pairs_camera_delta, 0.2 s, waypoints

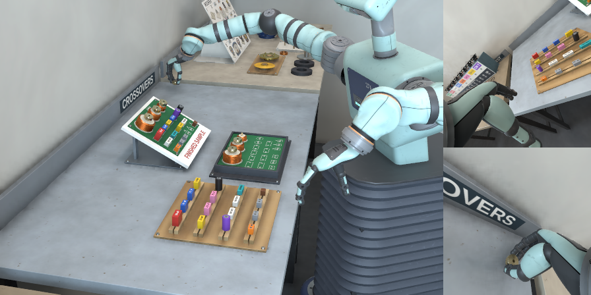R -181 -258 2153, -1 91 41, -74 -28 62, 19, tips 13 22 104, 17 53 106, 3 53 106. L 203 94 1116, -1 91 41, 97 -9 23, 81, tips 13 10 103, 18 -89 104, 3 -90 105. Base. Camera 1538, 1 -91 -41

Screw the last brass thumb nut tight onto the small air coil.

R: position x=+12 y=-17 z=-35 grip=-15 thumb thumb_x=+1 thumb_y=+13 thumb_z=-3 index index_x=+0 index_y=-8 index_z=-2 middle middle_x=+1 middle_y=-6 middle_z=-3 | L: position x=+0 y=+0 z=+0 rotation rx=+0.1 ry=+0.0 rz=+0.0 | base forward=+0 left=+0 turn_left=+0.0
